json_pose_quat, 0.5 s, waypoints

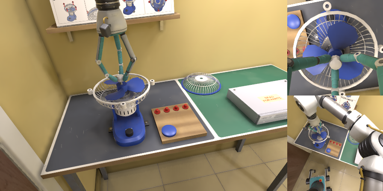R 620 -142 205, 3 -1 -100, 92 40 3, 20, tips 0 -15 199, 14 9 199, -15 8 199. Base. Camera 182 63 454, 69 -45 -57, -59 -80 -8
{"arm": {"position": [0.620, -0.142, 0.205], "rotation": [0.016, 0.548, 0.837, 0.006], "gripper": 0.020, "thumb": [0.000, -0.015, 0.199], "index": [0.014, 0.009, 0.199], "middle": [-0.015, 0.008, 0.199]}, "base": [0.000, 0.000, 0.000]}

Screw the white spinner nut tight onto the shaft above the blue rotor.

{"arm": {"position": [0.619, -0.141, 0.191], "rotation": [0.017, 0.545, 0.838, 0.005], "gripper": 0.005, "thumb": [0.000, -0.005, 0.196], "index": [0.002, 0.002, 0.194], "middle": [0.000, -0.001, 0.193]}}
